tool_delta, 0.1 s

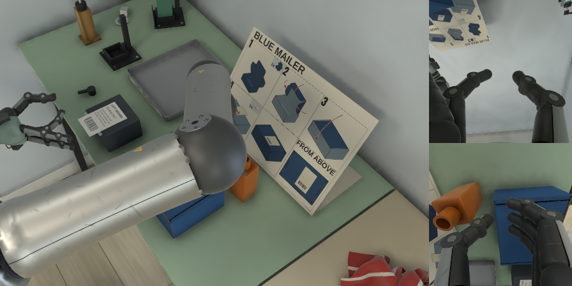R 2 897 605, 0 100 0, -80 0 -61, 20, tips 0 -20 145, 23 18 146, 0 18 146, -23 18 147. L -391 826 756, 83 0 56, -54 -27 80, 30, tips 0 27 145, 23 -102 130, 0 -20 147, -23 -103 129. Base. Camera 1041, 0 79 62, 100 0 0

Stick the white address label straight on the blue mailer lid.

R500500500500500500501t500499500i500500500m500500501r500500500 L513500498498501475487t500496499i500501500m500507498r500501501 B500500500
